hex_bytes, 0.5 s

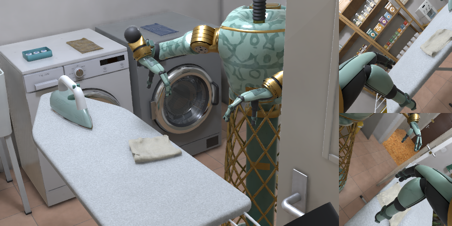R -72 609 1490, 0 100 0, 69 0 -72, 81, tips 12 -10 103, 18 89 104, 3 90 105. L 174 630 1269, -37 91 -16, 86 41 32, 81, tips 12 10 103, 18 -89 104, 3 -90 105. Camera 1642, -2 42 91, 100 6 0

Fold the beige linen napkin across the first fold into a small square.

done
